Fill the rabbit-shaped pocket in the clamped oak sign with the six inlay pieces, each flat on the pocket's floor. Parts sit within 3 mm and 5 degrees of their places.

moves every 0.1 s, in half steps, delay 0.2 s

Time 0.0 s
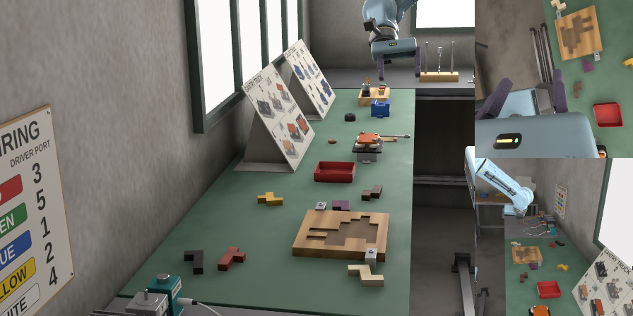C518 R583575634488571431404510527072e660499671

hold
B500504500
B500513500
B500525500
B501537499
B501548499
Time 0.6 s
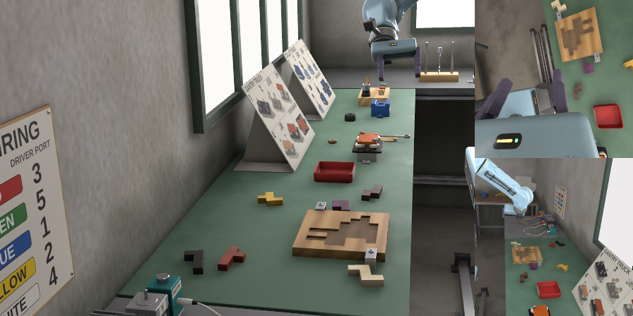C518 R581575627488571431404510527072e659499666

B500555499
B501560500
B501561500
B500559499
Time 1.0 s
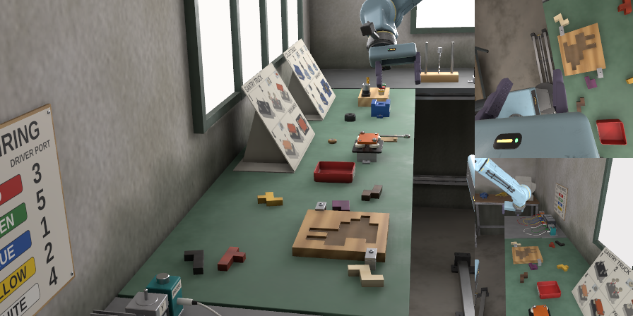C518 R575575603488571431404510527072e653499644

B501556499
B501549499
B500540499
B500529500
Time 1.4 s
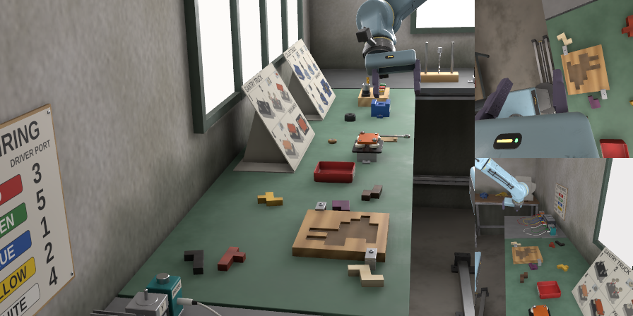C518 R569575581488571431404510528072e647499620

B500516500
hold
hold
hold
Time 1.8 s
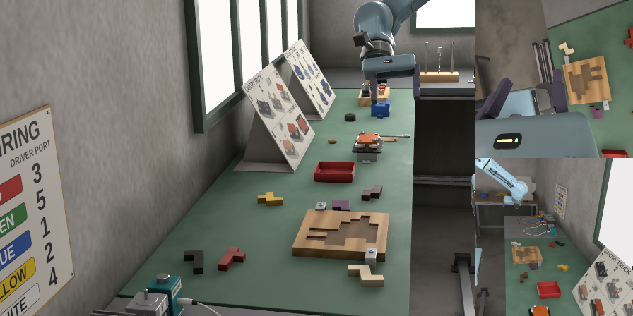C518 R567575575487571431404510528072e645499612

hold
hold
hold
R499502506504504511479
R499506516506510520500
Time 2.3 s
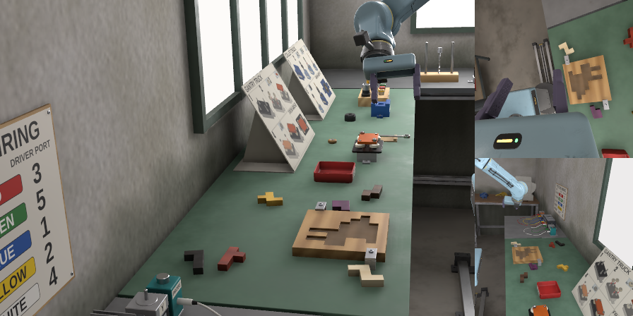C518 R567575575487571431404510528072e645499612

R502518539509522514500
R503534562510534502500
R506552577509544494500
R508566588512550492500
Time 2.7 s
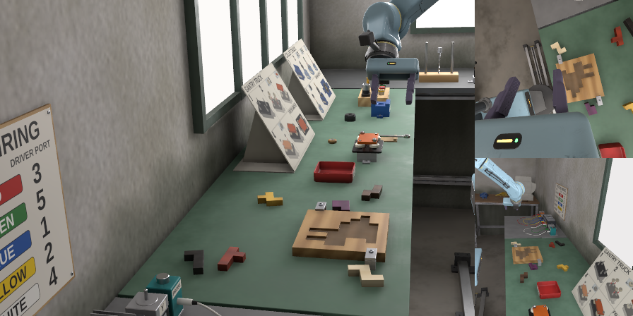C518 R567578581473573437408500539051e651498614

R510574592512552492500
R511576594510552490500
R511576592511552488500
R511576592509552488500
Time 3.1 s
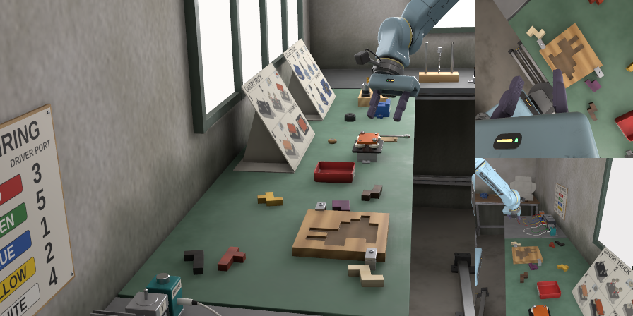C518 R569593600457579456429501570051e650498615

R513578595507554487500
R515578595507554487500
R515576593507554487500
R515576593505552487500
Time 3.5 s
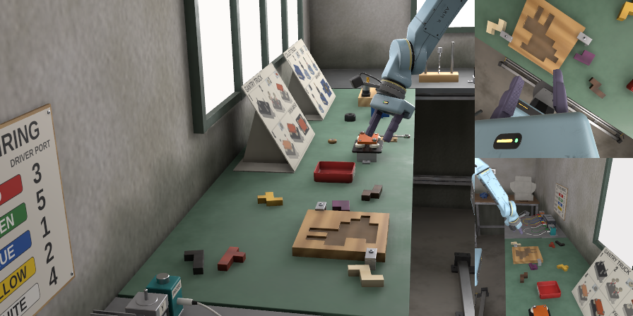C518 R571609621452585479461501592051e640501617

R515576593503552486500
R514576591501552486500
R515576587499552485500e401552506
R513574582499548487500e402558510
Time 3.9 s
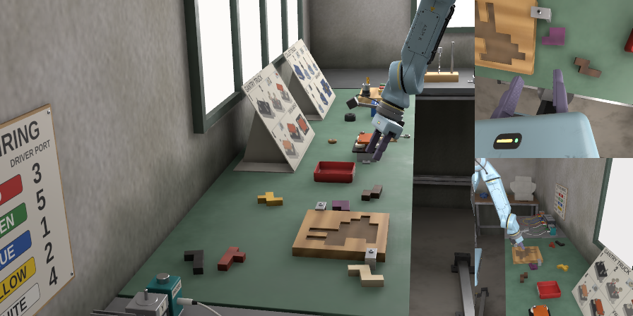C518 R575626641457590499500501600051e621508619

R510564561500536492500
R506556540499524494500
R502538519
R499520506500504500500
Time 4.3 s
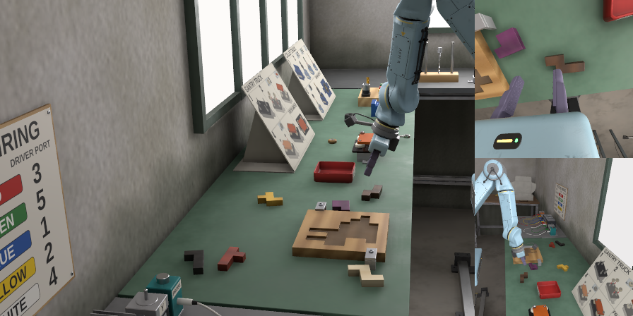C518 R578643657468594511533501594051e603519621

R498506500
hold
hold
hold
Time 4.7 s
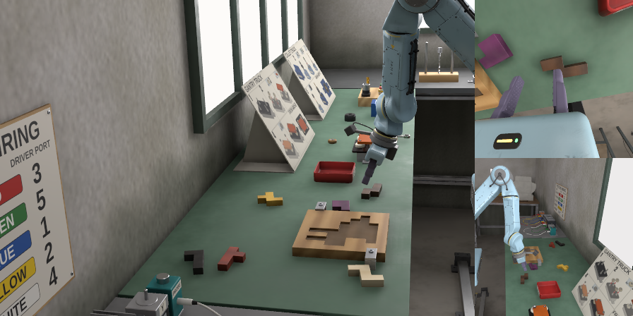C518 R578645658468594511535501594051e599522621

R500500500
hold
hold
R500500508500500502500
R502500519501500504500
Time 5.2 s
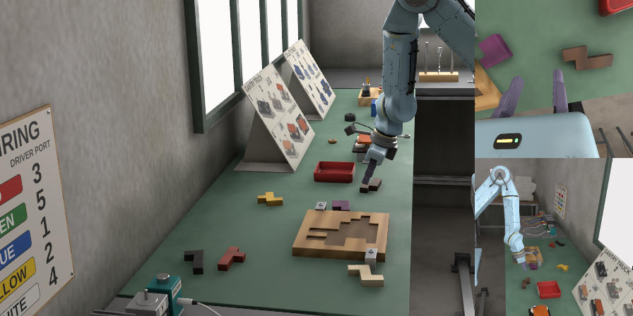C518 R578645658468594511535501594051e599522621

R502502539504502509500
R503508554506504511500
R503520556504504511500
R505532546504504511500
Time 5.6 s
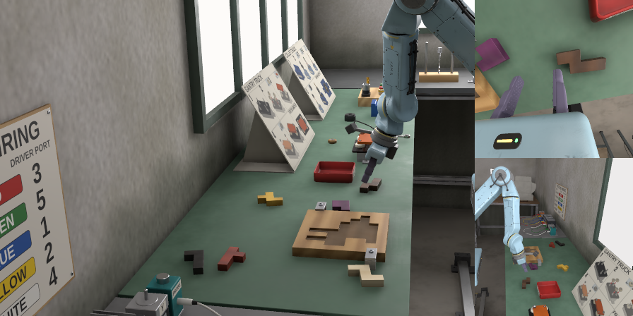C518 R578646664463592513535501593051e597525625

R503540527
R500540508
R500528500
R500516500
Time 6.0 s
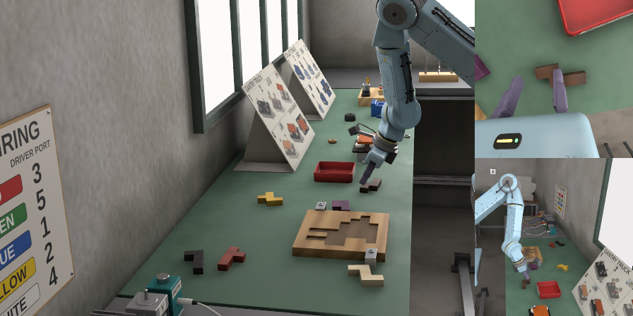C518 R578654672459590516538501593051e588535630

R500514500500500500460
R500514500500500498460
R500514500498500498460
R500514500498500498460
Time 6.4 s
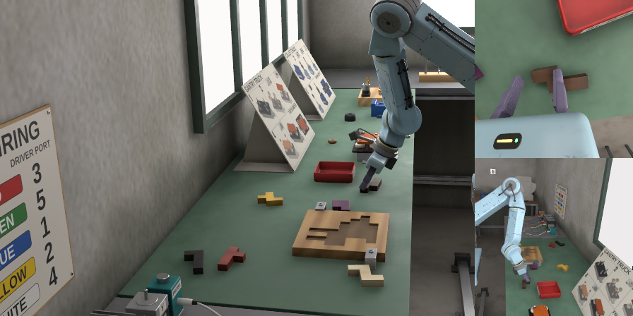C518 R579654672458589517538500593044e587536629

R500514500500498498490
R500514502500500498476
hold
hold
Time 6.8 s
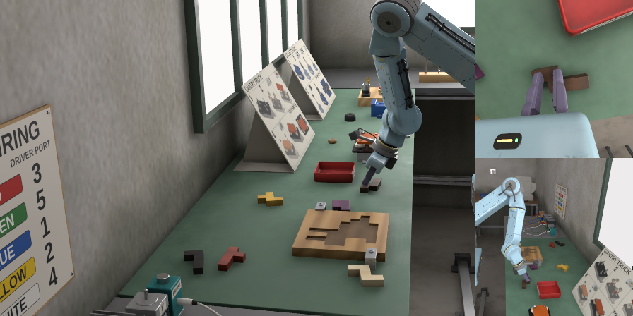C518 R578654672457589516537501593014e588536630

hold
hold
hold
hold
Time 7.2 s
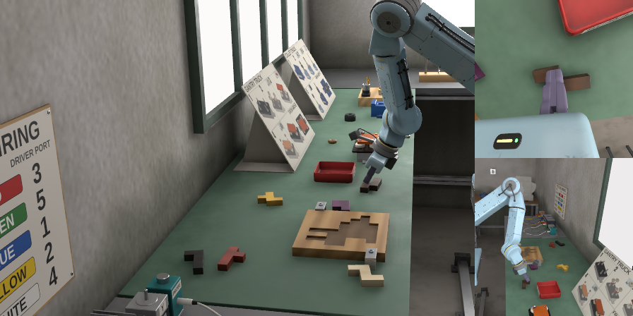C518 R578654672457589516538501593000e588536630

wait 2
R502508502500500498540
R502500502500500498540
R500482500500498498540
R500464500500500498533
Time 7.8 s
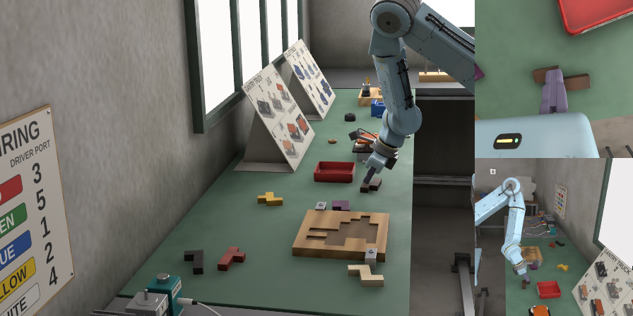C518 R579654672458589516538501593018e588536630

R500464500
R500480500
R500492500
hold
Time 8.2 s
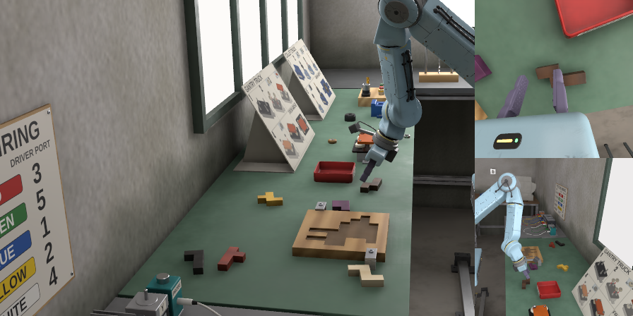C518 R579648672458589517538501593043e593529629

hold
hold
hold
hold
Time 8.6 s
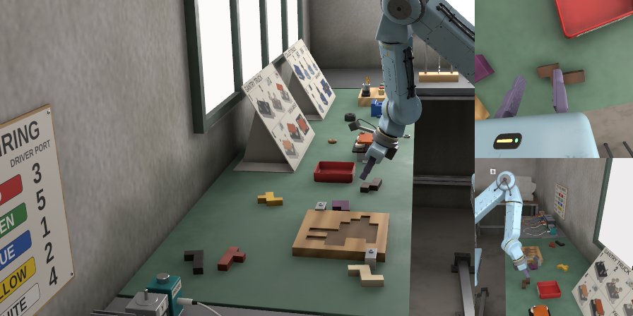C518 R579647672458589517538500593051e594529629

hold
R500506508500498500500
R503516517
R503530515
R501538504
R500532500
